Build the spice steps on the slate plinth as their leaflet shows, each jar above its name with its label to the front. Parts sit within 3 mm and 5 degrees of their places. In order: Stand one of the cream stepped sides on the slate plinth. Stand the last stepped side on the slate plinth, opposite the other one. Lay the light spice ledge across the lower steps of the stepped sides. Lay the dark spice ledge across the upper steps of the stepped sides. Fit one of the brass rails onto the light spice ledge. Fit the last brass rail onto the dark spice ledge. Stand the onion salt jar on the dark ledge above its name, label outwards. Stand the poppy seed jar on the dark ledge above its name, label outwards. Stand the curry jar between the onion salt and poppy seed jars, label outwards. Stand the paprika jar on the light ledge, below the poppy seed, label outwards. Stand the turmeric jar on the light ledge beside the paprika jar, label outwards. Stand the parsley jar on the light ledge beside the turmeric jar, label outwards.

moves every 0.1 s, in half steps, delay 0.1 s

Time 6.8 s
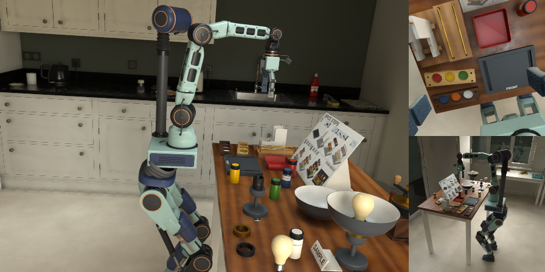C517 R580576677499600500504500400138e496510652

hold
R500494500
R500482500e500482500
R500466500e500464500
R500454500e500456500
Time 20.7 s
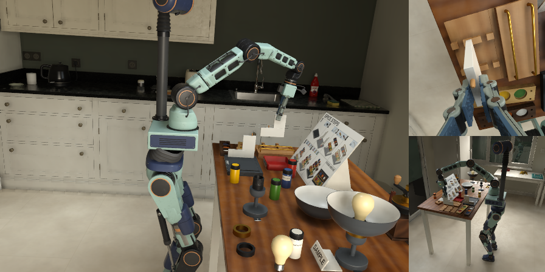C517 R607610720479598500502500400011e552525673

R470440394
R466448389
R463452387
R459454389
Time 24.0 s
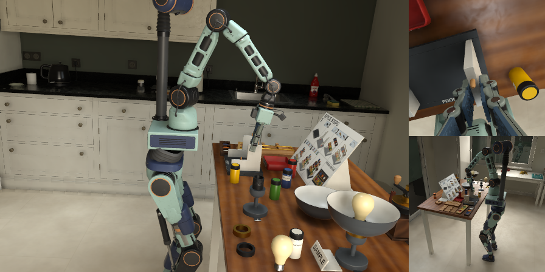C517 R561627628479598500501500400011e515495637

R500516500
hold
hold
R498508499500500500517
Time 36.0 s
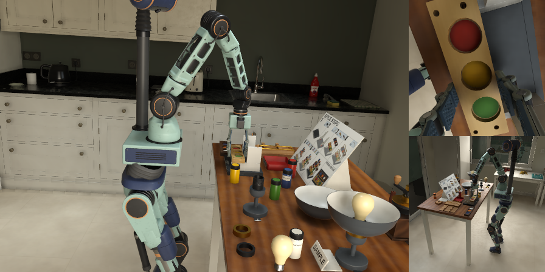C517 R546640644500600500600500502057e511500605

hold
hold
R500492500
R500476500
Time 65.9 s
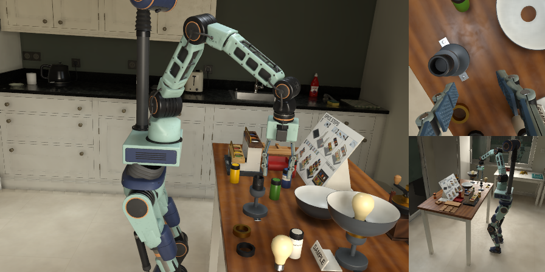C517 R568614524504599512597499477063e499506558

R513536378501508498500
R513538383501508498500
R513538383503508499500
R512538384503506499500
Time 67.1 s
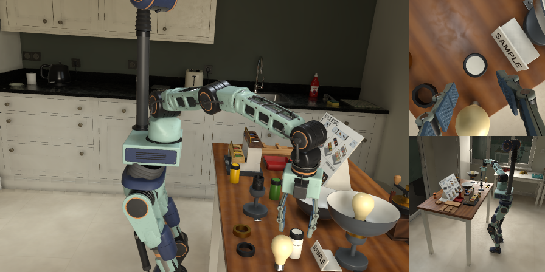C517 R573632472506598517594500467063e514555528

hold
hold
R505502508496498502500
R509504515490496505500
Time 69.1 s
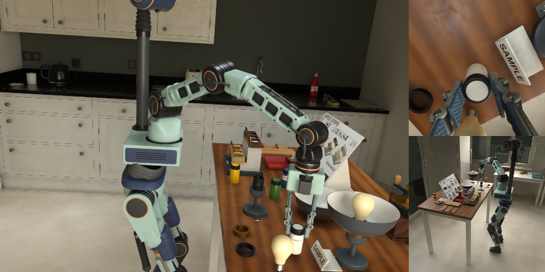C517 R576636479499600500596501474038e516540536

R496410554500516500500
R492406576500522500500
R493418590502528501500
R492430599502532501500
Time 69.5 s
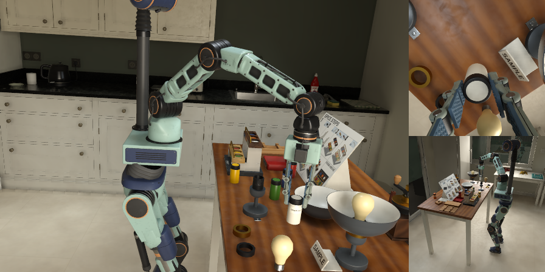C517 R575617492500600499592499460038e512524546

R491440608502534501500
R490444617502536501500
R490450621502538501500
R491458622502538501500
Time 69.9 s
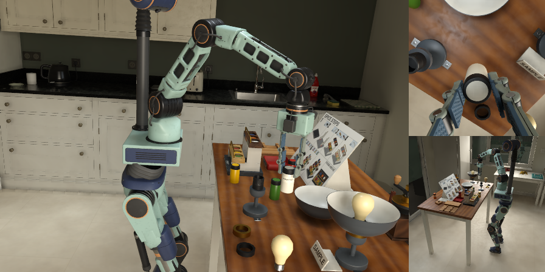C517 R573604516501600499578499438038e506507562

R491468627502540501500
R491478631503540502500
R489484633503540502500
R489486633502542501500
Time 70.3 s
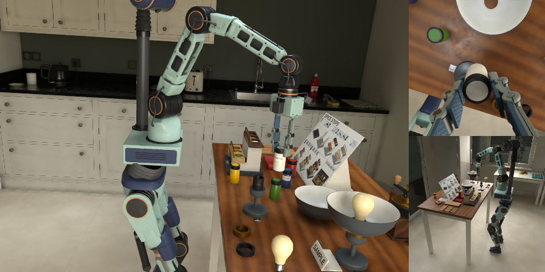C517 R571598543500600499557499418038e499497578

R489488630502542501500
R491488631502542501500
R491488631502540501500
R489486630502540501500
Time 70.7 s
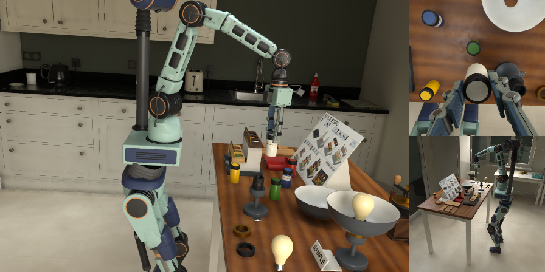C517 R570595572500600499528499404038e491492591

R489486630503542499500
R489488630503542499500
R489488630502540501500
R489488630502542501500
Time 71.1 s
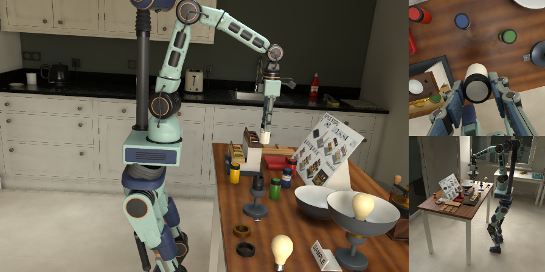C517 R567592600500600499498499400038e486490598

R489488626502540501500
R489490618503538499500
R492494599503532499500
R493500578502526501500
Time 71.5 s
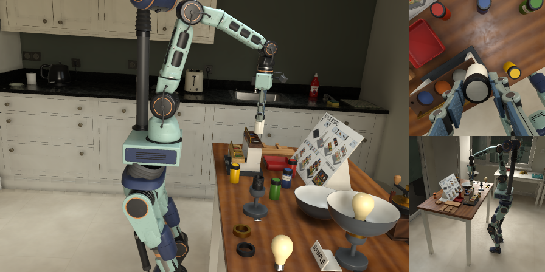C517 R565590627500600499469499405038e486490603

R498512548502516501500
R498522525503508499500
R500516507
hold
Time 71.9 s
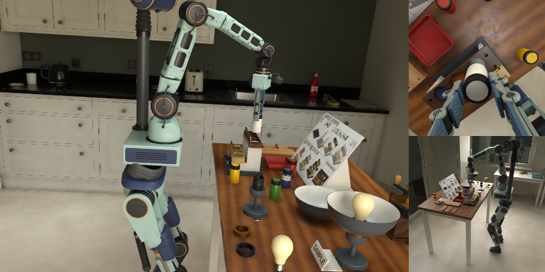C517 R565593636499600500459500409038e489491605

R500500500500500500500
hold
R500500500
R501504498
R501508498498502499500e506502494
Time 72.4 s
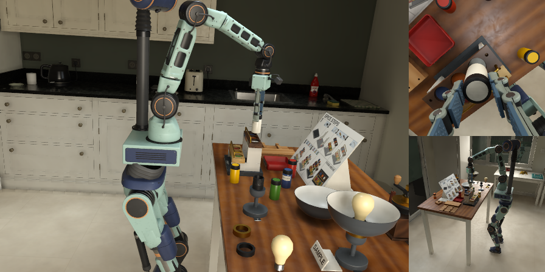C517 R565593636500600500459500409038e490491605

R501508498
R501508498
R500516500
R500526500
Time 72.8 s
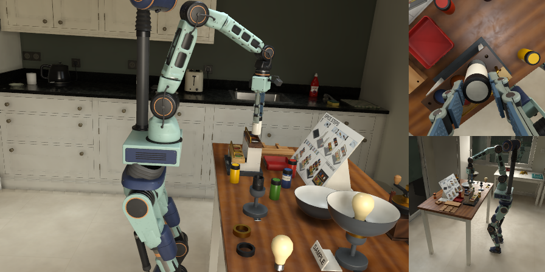C517 R565595636500600499459499409038e491491604

R500528500
R500526500
R500522500
R500522500
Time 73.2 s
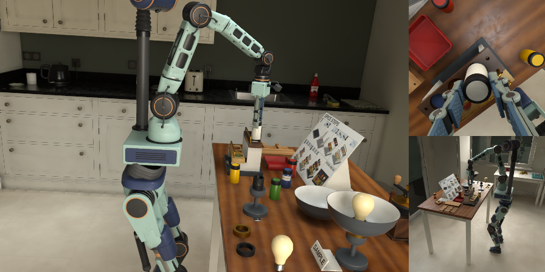C517 R565601636500600499459499409038e493492604

R500516500
R500512500
R500508500
hold
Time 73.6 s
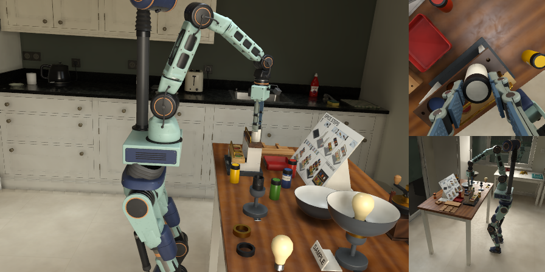C517 R565605636500600499459499409038e495493604

hold
R500502500500500500511
hold
hold
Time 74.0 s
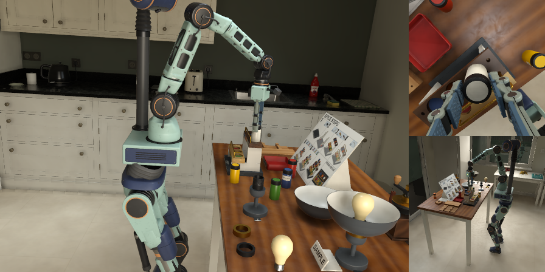C517 R565605636500600499459499409046e495493604

hold
R500492500
R500476500
R500462500
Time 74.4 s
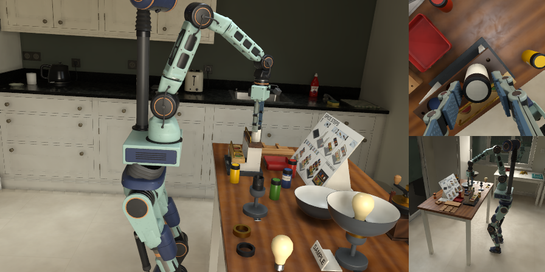C517 R565604636500600499459499409049e495493604

R500452500
R505454492500496500514
R514466478500488500500
R526484459500480500500
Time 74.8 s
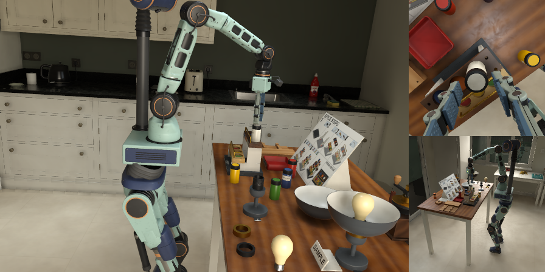C517 R566594635500600500461500408052e491491604

R538500444500472500500
R545526432500468500500
R549558427500464500500
R548580428500464500500
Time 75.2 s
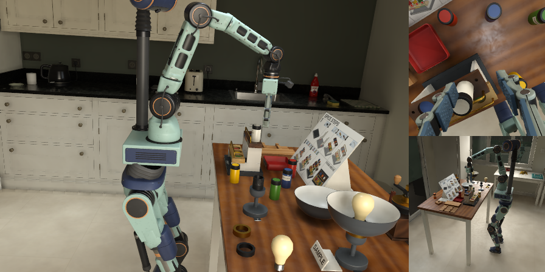C517 R574597622500600500481500402063e494492601

R547592430500466500500
R544592433498468499500
R542590437499468497500
R537582445499472497500
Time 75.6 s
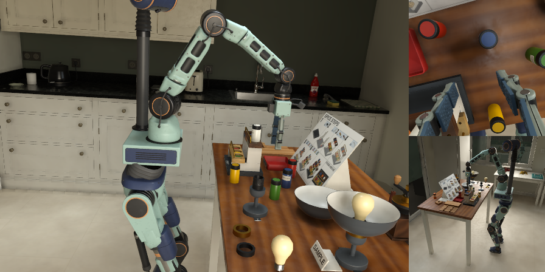C517 R584616607499600500507500400063e509499595

R531570455499478497500e547536466
R522554469498484499500
R513540480500490500500
R506524490
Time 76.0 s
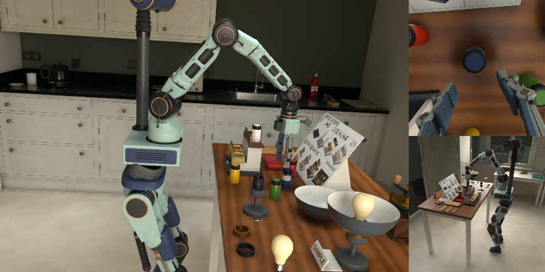C517 R589630598499600500522500402063e520507588

R502508497499498497500
R500500500
hold
hold
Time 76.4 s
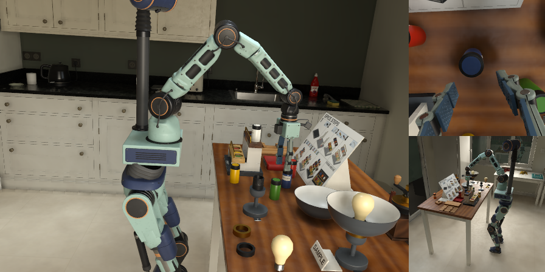C517 R590632597500600500524500403063e521508587

R516504505
R531510510
R533524511499500502500
R525536509
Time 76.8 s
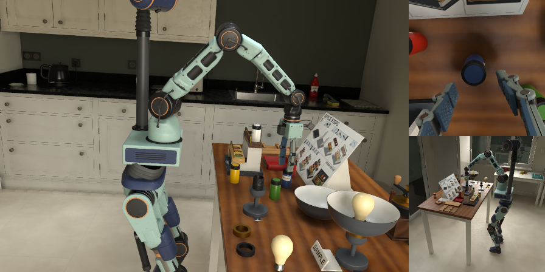C517 R594634598500600500524500403063e524510587

R513536506
R503528502501500498466
R500514500
hold
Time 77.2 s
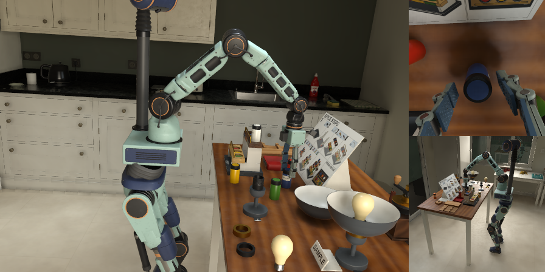C517 R596641600500600500524500403060e529515588

hold
hold
hold
R500496500
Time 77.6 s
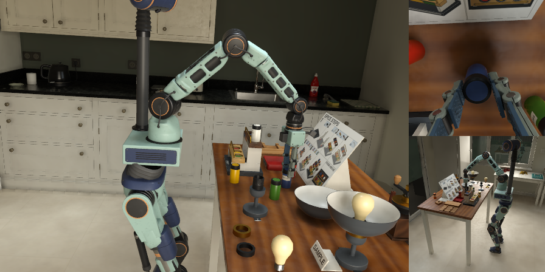C517 R596641599500600500524500403038e529515588

R500484500
R499468502
R495446508500504500500
R489426521499510502500
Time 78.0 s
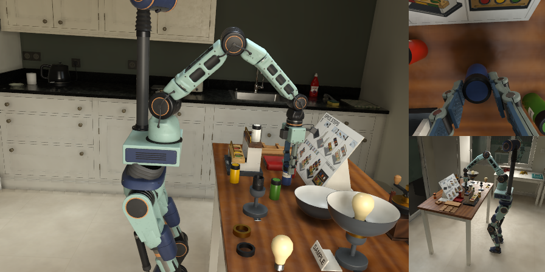C517 R596636600500600500523500403038e528514588

R479412541499520502500
R471404557500528500500
R466398566500532500500
R464396565501532503500
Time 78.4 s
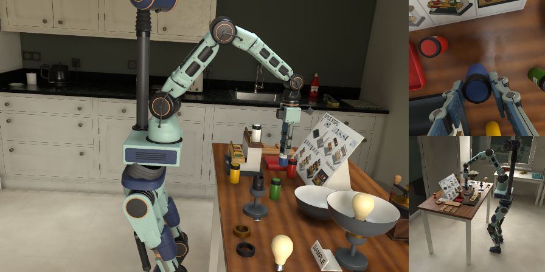C517 R591617609501600500507500400038e518505594

R466398566501534503500
R466396566502534501500
R465398567502534501500
R466402566502532501500
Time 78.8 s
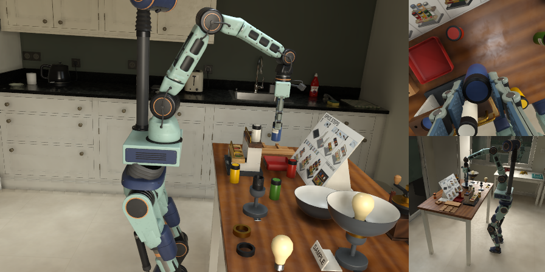C517 R584594624500600500482500402038e505497601

R466420566502532501500
R465442567500534500500
R463470574500536500500
R459498580502540501500
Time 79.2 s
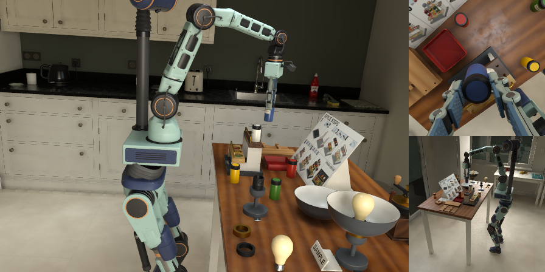C517 R576578639501600500457500409038e497493605

R459528580502540501500
R460546579502540501500
R466552569502534501500
R474548552502526501500
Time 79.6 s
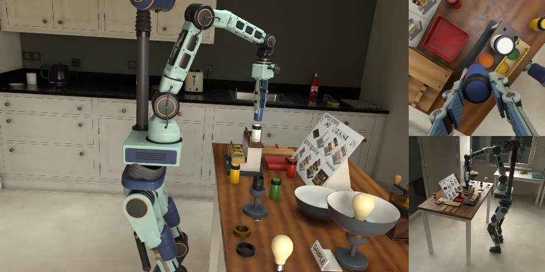C517 R568585656500600500433500426038e496493610

R481538533502518501500
R489528521500510500500
R495514508501504498500
R499504502
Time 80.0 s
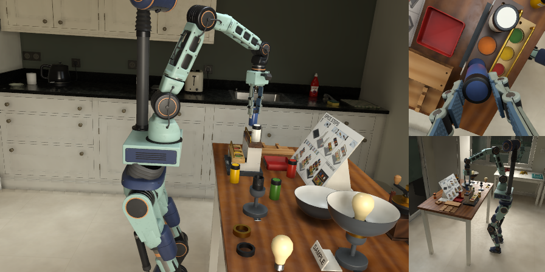C517 R564593663500600500425500434038e498494613

hold
hold
R502504501500502500500
R502508501
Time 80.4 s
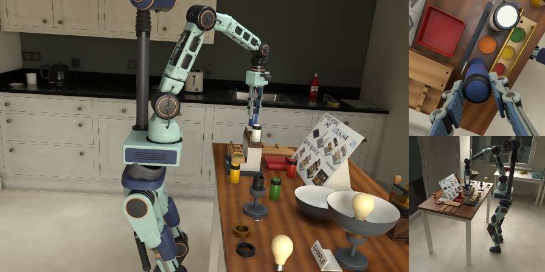C517 R565593663500600500425501434038e497494613

R500510500
R501510498497500501500
R501516498
R500526500
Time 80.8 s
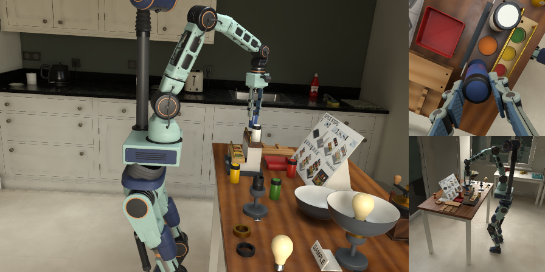C517 R565595663500600499424500435038e498495614

R500528500
R500524500e512504496
R500522500
R500522500
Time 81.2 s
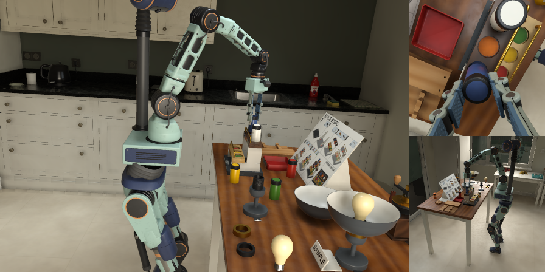C517 R565601663500600499424500435038e501496614

R499518502
R500512500
R500506500
hold
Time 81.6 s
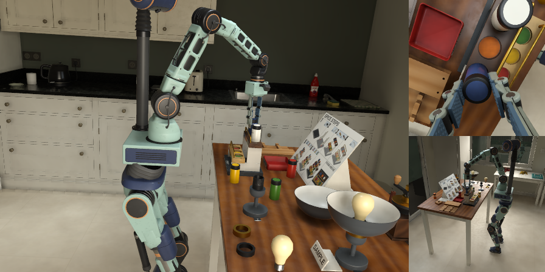C517 R565605663500600499424500435038e502497614

hold
R500500500500500500511
hold
hold
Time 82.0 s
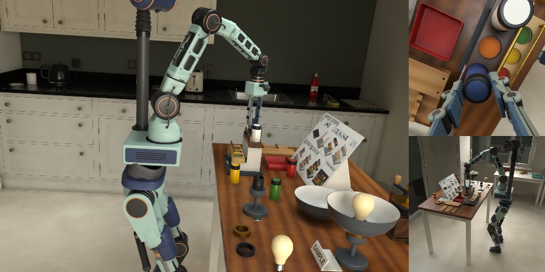C517 R565605663500600499424500435044e503497614

hold
R500498500
R500484500
R500468500
R498456499500498500500
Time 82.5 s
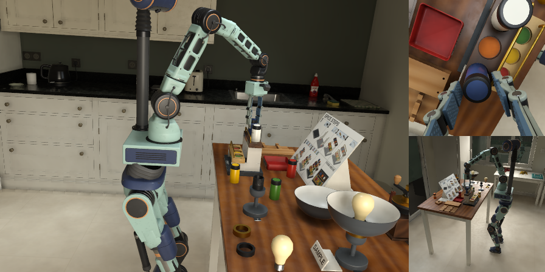C517 R565603663500600499424500435049e502496614

R497450498500492500540
R495450497498474499500
R490456496497454498500
R487464494497442498500
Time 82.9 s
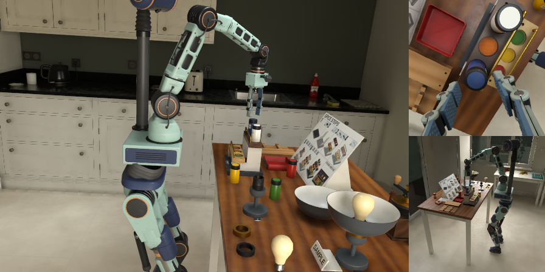C517 R564593662501600499430500429058e498494613

R487470494497436498500
R487474494498434496500
R484474495498434496500
R485474493498434496500
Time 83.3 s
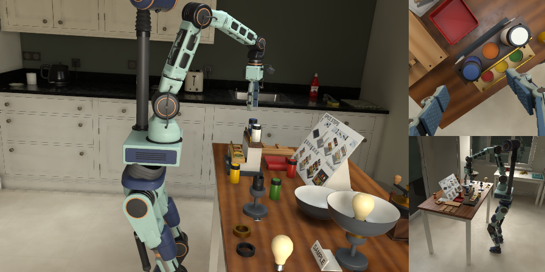C517 R561586661504600498470500405089e492492610

R487474494498434496500
R487474494498434496500
R484474495498434496500
R484474495499434497500
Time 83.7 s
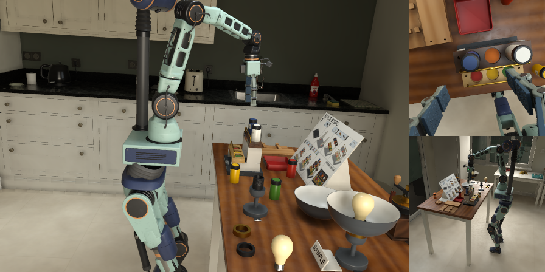C517 R558580660508600500519498402089e485490608

R486474496499436497500
R489478495499446497500
R490482496501454498500
R492486497501466498500
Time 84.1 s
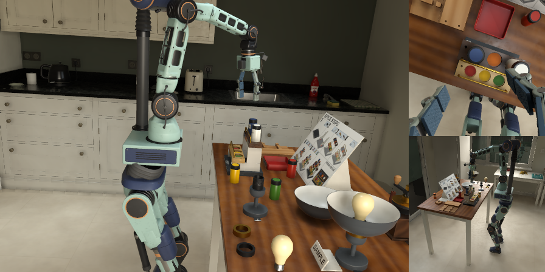C517 R555575659509599504561497421089e478489607

R497492498501478498500
R498496499
R500498500500498500500
hold
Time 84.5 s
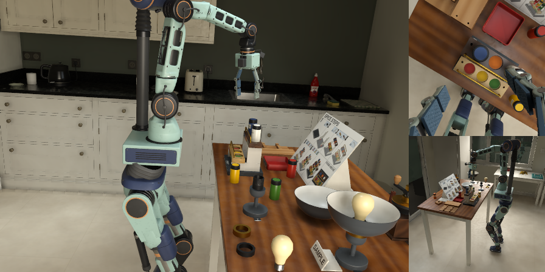C517 R554573659510599506574497433089e475489606

hold
hold
B499503506
B496508517
B493513529
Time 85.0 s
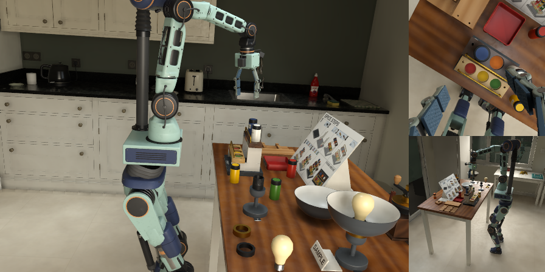C517 R553573660509599507575497434089e475489607

B490518540
B487523550
B485527559
B483530566
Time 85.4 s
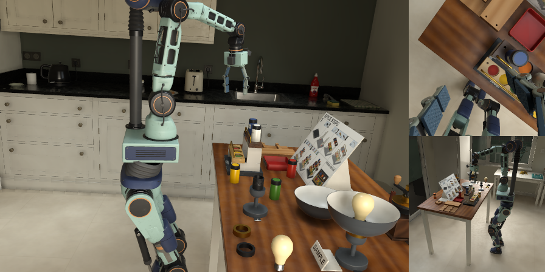C517 R540573681508599508583497444089e470489616

B481532572
B480533575
B480535578
B480534577
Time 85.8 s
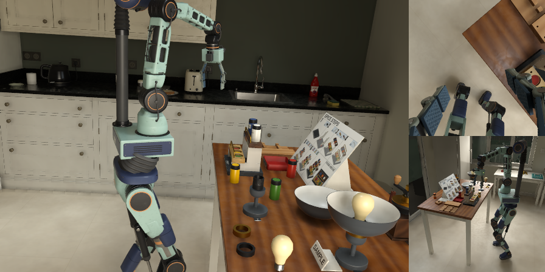C517 R511573710507599509593497463089e458489631

B480533575
B481532571
B483529566
B485526559
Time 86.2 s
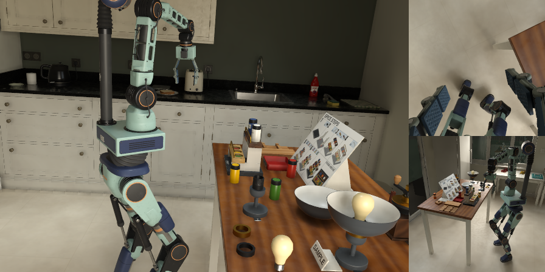C517 R476573733505599510599497485089e442489644

B488522550
B490518540
B493513529
B496508517
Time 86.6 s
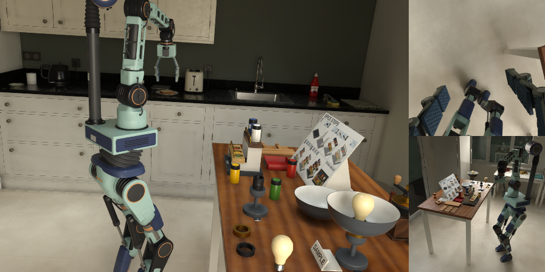C517 R452573743503599511600497499089e429489651

B500503507
B507503508
B517507517
B527513530
